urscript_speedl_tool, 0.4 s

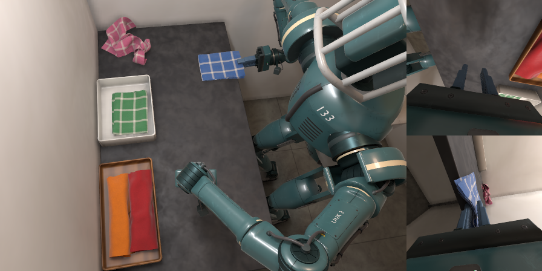R 215 1046 812, -98 15 -15, -15 -99 -2, 14. L 43 919 278, 12 95 28, -99 13 1, 31. Camera 1063, 5 91 42, 100 -6 0

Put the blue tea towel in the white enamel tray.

speedl(in_tool([-0.001, -0.010, 0.003, 0.00, 0.00, 0.00]), a=5) # right
rq_move(255) # right
speedl(in_tool([0.000, 0.000, 0.000, 0.00, 0.00, 0.00]), a=5) # left
rq_move(184) # left
